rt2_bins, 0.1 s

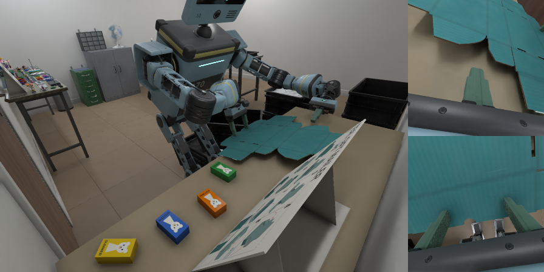R 353 0 -1, 33 2 -94, 3 -100 0, 88. L 597 241 41, 0 -88 -48, -100 1 -3, 0. Base. Camera 869 -717 478, -64 58 -50, 69 72 -5

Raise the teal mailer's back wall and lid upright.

0 128 128 127 128 128 128 52 128 113 126 124 128 130 255 128 128 128
